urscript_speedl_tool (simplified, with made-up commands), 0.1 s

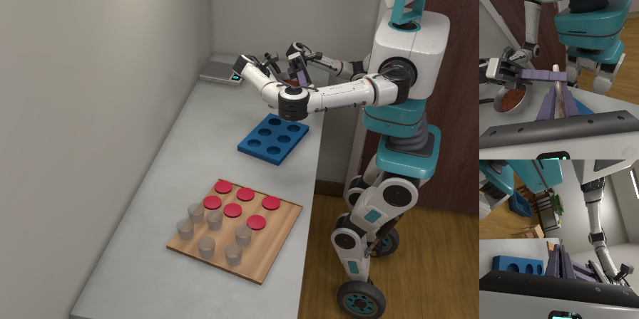R 247 914 1512, 7 12 -99, -42 -90 -14, 3. L 209 920 1514, 73 60 33, 33 12 -94, 18. Base. Camera 1091, 1 63 78, 100 -1 0

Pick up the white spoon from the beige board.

right: speedl(in_tool([0.000, 0.000, 0.000, 0.00, 0.00, 0.00]), a=5)
right: rq_move(255)
left: speedl(in_tool([0.000, 0.000, 0.000, 0.00, 0.00, 0.00]), a=5)
left: rq_move(192)
set_base([0.000, 0.000, 0.00])
